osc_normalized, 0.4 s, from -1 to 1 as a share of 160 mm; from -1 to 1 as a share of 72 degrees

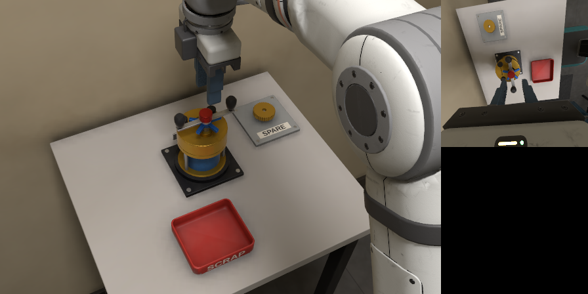R 605 -29 216, -1 0 -100, -100 4 1, 32. Camera 92 220 763, 56 -30 -77, -44 -90 3

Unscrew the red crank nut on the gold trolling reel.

[0.029, -0.014, -0.003, 0.002, -0.001, -0.063, 0.41]
